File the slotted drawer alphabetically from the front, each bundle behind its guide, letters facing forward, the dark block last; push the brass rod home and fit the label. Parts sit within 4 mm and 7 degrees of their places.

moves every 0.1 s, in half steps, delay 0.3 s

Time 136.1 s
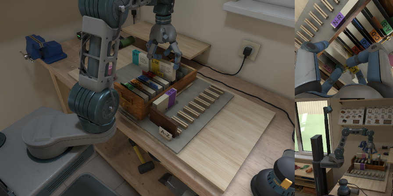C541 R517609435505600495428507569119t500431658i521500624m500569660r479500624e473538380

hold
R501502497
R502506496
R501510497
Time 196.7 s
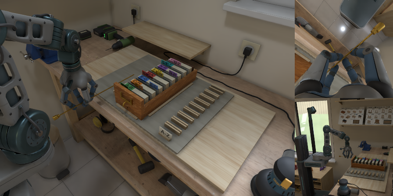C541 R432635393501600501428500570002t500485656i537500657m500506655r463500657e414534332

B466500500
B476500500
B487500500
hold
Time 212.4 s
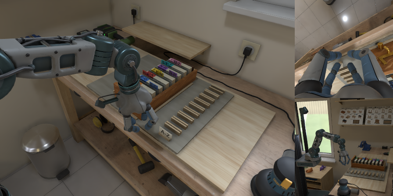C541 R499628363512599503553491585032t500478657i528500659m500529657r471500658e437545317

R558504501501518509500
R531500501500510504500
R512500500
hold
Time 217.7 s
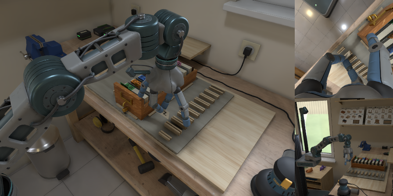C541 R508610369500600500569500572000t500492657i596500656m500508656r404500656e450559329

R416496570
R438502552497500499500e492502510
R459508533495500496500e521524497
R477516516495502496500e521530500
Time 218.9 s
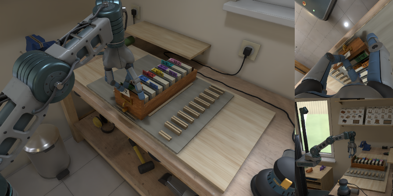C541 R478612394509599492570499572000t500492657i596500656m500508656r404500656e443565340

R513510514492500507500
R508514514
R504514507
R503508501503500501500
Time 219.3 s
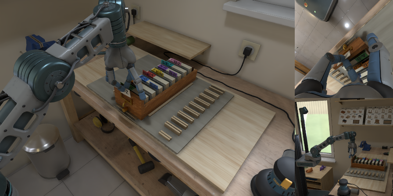C541 R479613395506599489570504572000t500492657i596500656m500508656r404500656e442565344

R501504502505500504500
R498502501507500508500
R502500499507500508500
Rt500500499m500499500
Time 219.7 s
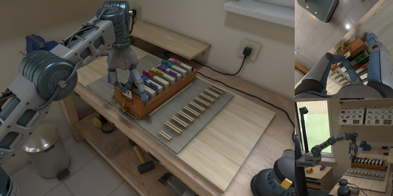C541 R480615396504599490569504572000t500492657i596500656m500508656r404500656e442566344

R500500500
Rt500501499
Rt500503498m500498499
Rt500493499m500507500
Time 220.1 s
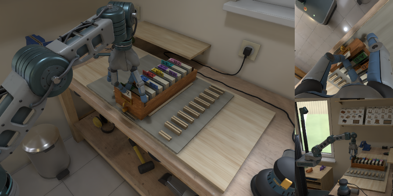C541 R480615396501600493569505572000t500491657i596500656m500508657r404500656e441562343

Rt500491499
Rt500483504
Rt500472508m500516506
Rt500472507m500516506
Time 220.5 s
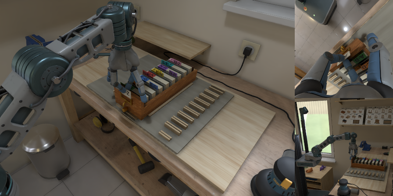C541 R480615396501600493569505572006t500486656i596500656m500511656r404500656e441563343

Rt500471504m500516505
Rt500470501m500516504
Rt500470499m500516503
Rt500470496m500516503
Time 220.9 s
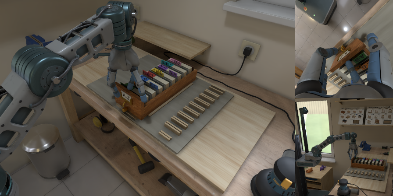C541 R480615396501600493569505572052t500454664i596500656m500526661r404500656e441563343

Rt500473494m500517502
Rt500481494m500517501
Rm500517500
Rm500517500
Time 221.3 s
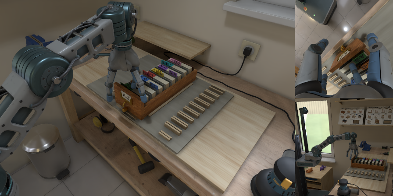C541 R480615396501600493569505572114t500413660i596500656m500546665r404500656e441563343

R499496498m500517499
R493482492m500517498
R484466484502500499500m500517498
R471456471504500500500m500517497
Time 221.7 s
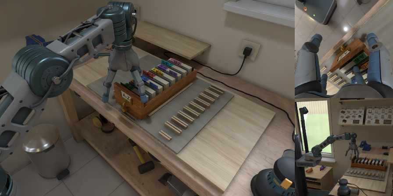C541 R480615396501600493569505572134t500407657i596500656m500560665r404500656e441562343

R459454454505500501500m500517496
R453460447505500501500m500517495
R448466447508500502500m500515495
R457474454m500509497
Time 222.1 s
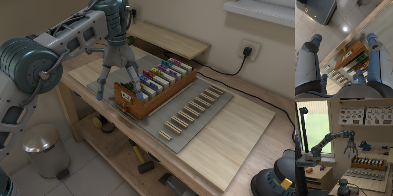C541 R474607390501600495569503572154t500407657i596500656m500580662r404500656e437553334

R467482464504500502500m500504498
R480494482
hold
hold
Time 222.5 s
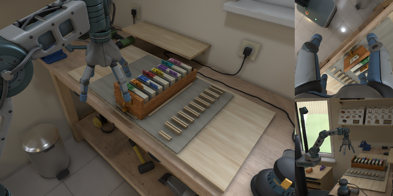C541 R465600381501600500569500572160t500407657i596500656m500594658r404500656e432545321

hold
hold
hold
hold
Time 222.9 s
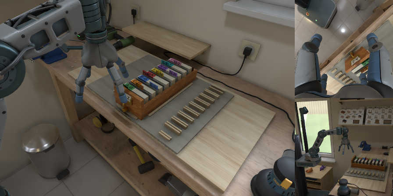C541 R464600380500600500569500572160t500407657i596500656m500594657r404500656e432544320

hold
hold
hold
hold
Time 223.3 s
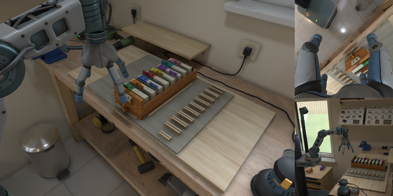C541 R464600380500600500569500572160t500407657i596500656m500594657r404500656e432544320

hold
hold
hold
hold
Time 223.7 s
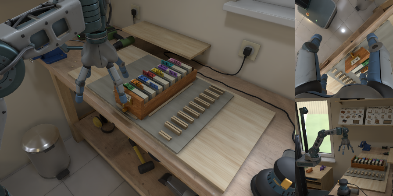C541 R464600380500600500569500572160t500407657i596500656m500594657r404500656e432544320

done
